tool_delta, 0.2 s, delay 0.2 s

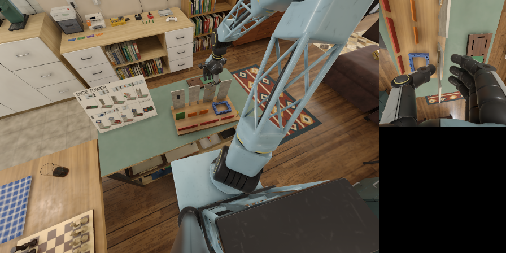R 140 606 693, -3 99 11, -27 -11 95, 32, tips 0 -29 175, 30 26 178, 0 26 178, -30 26 178. Camera 844, 0 87 49, 100 0 0

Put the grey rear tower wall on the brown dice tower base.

R499501503t500500500i500500500m500500500r500500500
